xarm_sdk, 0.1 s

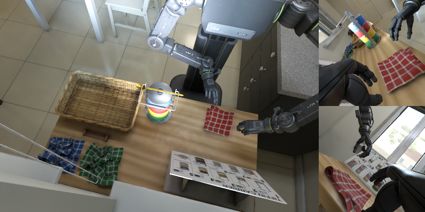R 275 37 55, 63 23 -74, 70 25 67, 65, tips 12 1 105, 20 78 106, 6 78 105, -8 34 55, -18 33 49. L 424 191 113, 1 -9 -100, -9 99 -9, 24, tips 12 -21 105, 20 -58 106, 5 -58 105, -8 -34 55, -18 -33 50. Base. Camera 842 -171 1069, -42 -5 -91, -22 97 4
right.set_servo_cartesian([274.6, 37.1, 54.6, 138.0, 0.0, 109.9])
right.set_gripper_position(682)
right.move_thumb(12.4, 0.7, 104.7)
right.move_index(19.9, 77.8, 105.6)
right.move_middle(5.6, 78.1, 105.2)
right.move_ring(-8.4, 33.7, 55.2)
right.move_little(-18.3, 33.4, 49.5)
left.set_servo_cartesian([424.3, 190.6, 112.7, -175.0, 0.2, -175.1])
left.set_gripper_position(253)
left.move_thumb(12.4, -21.2, 104.5)
left.move_index(19.6, -57.7, 105.5)
left.move_middle(5.1, -57.9, 105.2)
left.move_ring(-8.3, -33.8, 55.2)
left.move_little(-18.0, -33.0, 49.8)
base.move(0.0, 0.0, 0.0)

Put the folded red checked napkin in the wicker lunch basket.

right.set_servo_cartesian([277.9, 41.0, 41.5, 138.0, 0.0, 109.8])
right.set_gripper_position(728)
right.move_thumb(12.5, -1.2, 104.7)
right.move_index(19.9, 79.7, 105.6)
right.move_middle(5.6, 80.6, 105.2)
right.move_ring(-8.4, 33.7, 54.8)
right.move_little(-18.0, 33.5, 48.7)
left.set_servo_cartesian([424.3, 190.8, 112.6, -175.0, 0.2, -175.1])
left.set_gripper_position(249)
left.move_thumb(12.5, -21.1, 104.5)
left.move_ring(-8.3, -33.8, 55.0)
left.move_little(-17.8, -33.0, 49.8)
